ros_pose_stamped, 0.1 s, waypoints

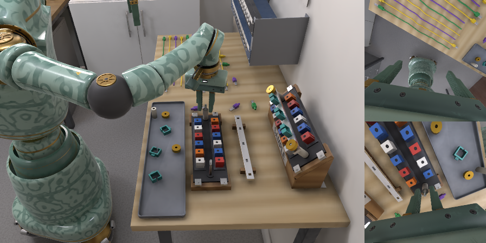R 591 -324 71, -1 0 -100, -86 51 1, 22. L 457 48 227, 0 0 -100, 0 -100 0, 110. Camera 360 -968 625, 18 72 -67, 96 -27 -4
right_pose: {position: {x: 0.5906, y: -0.3236, z: 0.0707}, orientation: {x: 0.495, y: -0.869, z: -0.001, w: 0.004}}
right_gripper: {position: 0.0217}
left_pose: {position: {x: 0.4572, y: 0.0484, z: 0.2275}, orientation: {x: -1.000, y: 0.000, z: 0.001, w: 0.000}}
left_gripper: {position: 0.1100}

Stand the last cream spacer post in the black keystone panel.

right_pose: {position: {x: 0.5843, y: -0.3197, z: 0.0996}, orientation: {x: 0.488, y: -0.873, z: 0.001, w: 0.002}}
left_pose: {position: {x: 0.4567, y: 0.0481, z: 0.2281}, orientation: {x: -1.000, y: 0.000, z: 0.000, w: 0.000}}
